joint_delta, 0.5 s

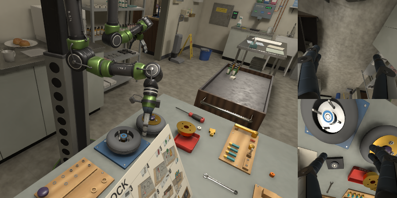R joints 2 -2 100 -40 -89 -103, 460 -307 116, 0 -1 -100, -14 99 -1, 104, tips 0 -61 146, 12 61 147, -12 60 147. L joints 63 -8 118 -43 -111 -86, 166 550 194, 4 13 -99, -98 17 -1, 126, tips 0 75 145, 12 -74 147, -12 -74 147. Torso joints 845. Base. Camera 566 -984 648, -14 85 -50, 97 23 12

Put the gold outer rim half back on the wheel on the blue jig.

R401652319511568467490t500504499i500496499m500496499 L501500500500500499500 B500500500
